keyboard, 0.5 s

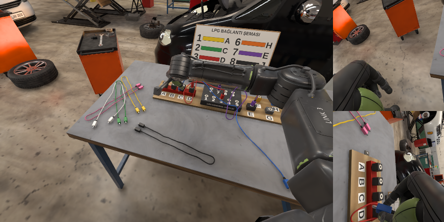R 63 408 561, 44 85 30, -51 -4 86, 1, tips 17 36 124, 16 58 125, 7 45 63, -10 43 56, -22 42 51. L -513 341 257, 15 99 7, 45 0 -89, 12, tips 15 -28 124, 15 -65 125, 6 -44 74, -10 -40 66, -21 -39 60. Base. Head -16 45. Camera 1376, 0 71 70, 100 0 0

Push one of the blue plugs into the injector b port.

R> a43 f3 w70 i9 q16 l10 x1
